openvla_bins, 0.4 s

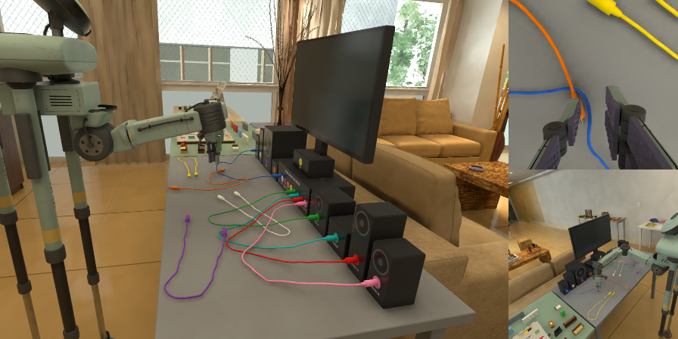R -185 -48 1463, 1 94 35, -69 -25 68, 25. Base. Camera 487, 4 -95 -32

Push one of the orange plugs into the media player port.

146 133 124 129 99 119 52 128 128 128
